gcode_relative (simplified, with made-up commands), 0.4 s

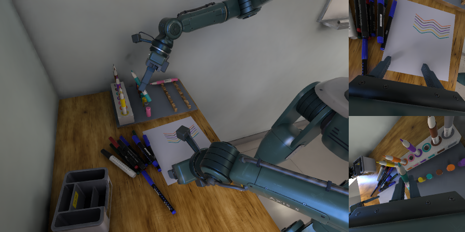R 445 -441 106, 59 21 -78, -27 -86 -44, 13. L 429 -151 16, -1 -51 -86, -100 2 0, 80. Base. Camera 603 86 501, -34 -63 -70, -89 45 4

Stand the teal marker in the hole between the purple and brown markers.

T1 G91 G1 X24.5 Y-61.3 Z11.1 A-24.7 B-9.2 C6.7 S0.0
